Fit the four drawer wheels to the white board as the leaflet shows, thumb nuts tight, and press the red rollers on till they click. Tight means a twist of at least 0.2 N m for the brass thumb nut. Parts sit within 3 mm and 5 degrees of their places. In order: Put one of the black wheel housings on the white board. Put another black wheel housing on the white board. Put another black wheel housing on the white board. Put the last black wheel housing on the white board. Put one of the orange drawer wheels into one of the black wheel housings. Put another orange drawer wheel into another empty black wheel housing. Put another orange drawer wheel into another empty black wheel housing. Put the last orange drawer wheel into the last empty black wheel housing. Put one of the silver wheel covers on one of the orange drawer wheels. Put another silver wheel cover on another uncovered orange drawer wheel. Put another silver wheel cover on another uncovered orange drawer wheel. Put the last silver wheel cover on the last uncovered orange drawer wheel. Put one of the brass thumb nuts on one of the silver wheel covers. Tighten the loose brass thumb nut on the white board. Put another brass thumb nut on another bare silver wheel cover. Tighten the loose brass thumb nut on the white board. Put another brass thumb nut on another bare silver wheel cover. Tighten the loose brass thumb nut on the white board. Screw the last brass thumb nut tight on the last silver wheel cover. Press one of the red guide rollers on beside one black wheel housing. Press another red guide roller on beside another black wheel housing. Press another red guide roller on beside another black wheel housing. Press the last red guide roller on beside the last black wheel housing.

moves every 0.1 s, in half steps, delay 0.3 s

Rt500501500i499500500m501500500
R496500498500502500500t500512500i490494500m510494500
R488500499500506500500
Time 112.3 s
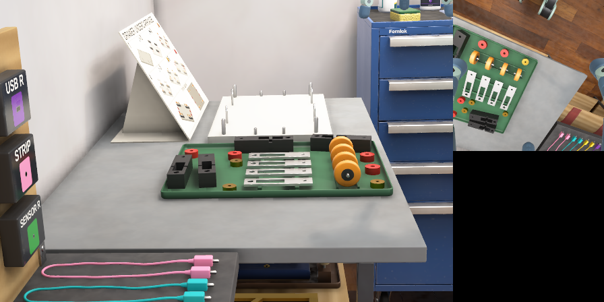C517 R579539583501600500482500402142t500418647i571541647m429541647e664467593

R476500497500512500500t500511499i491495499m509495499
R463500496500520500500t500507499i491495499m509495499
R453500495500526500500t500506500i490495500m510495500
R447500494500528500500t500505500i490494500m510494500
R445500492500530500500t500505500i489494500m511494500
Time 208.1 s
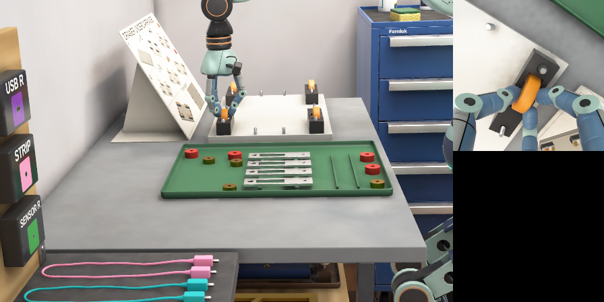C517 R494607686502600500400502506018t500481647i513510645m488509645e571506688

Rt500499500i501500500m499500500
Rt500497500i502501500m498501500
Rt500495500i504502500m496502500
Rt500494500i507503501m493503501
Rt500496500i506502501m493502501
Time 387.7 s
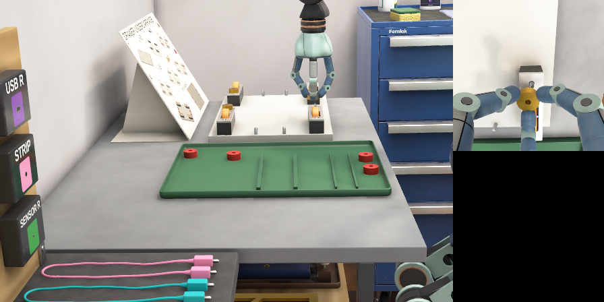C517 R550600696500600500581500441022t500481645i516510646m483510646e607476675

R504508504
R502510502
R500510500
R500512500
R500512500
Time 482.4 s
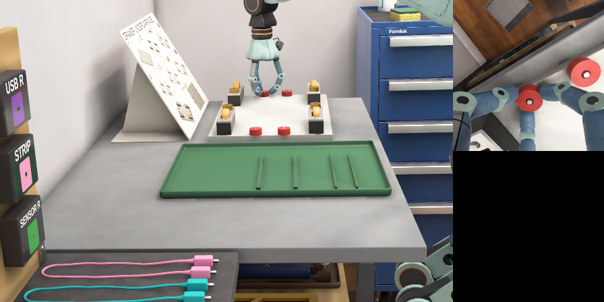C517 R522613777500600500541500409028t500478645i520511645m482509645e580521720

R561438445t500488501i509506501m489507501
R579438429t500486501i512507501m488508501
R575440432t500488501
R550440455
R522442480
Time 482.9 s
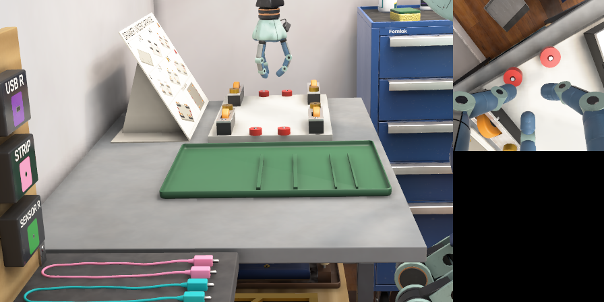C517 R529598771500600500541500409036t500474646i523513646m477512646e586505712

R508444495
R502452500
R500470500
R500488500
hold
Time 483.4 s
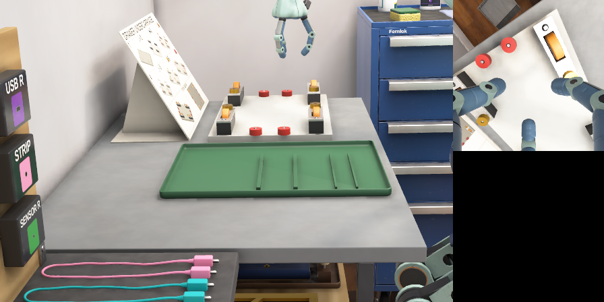C517 R540582760500600500541500409059t500462647i533519647m468519647e597489701

hold
R500500500
hold
hold
hold
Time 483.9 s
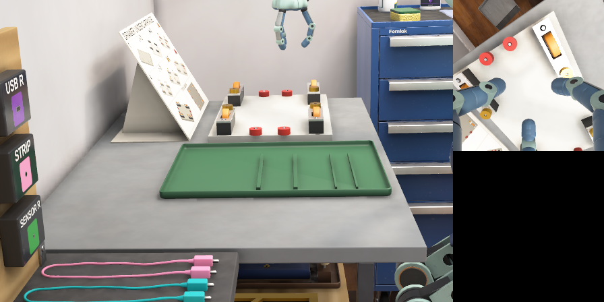C517 R541578760500600500541500409059t500462647i533519647m468519647e598488701

hold
hold
hold
hold
hold
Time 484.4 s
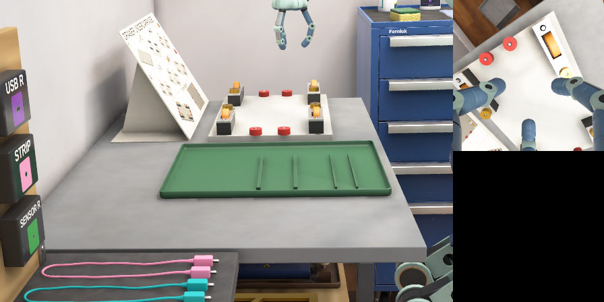C517 R541578760500600500541500409059t500462647i533519647m468519647e598488701

done
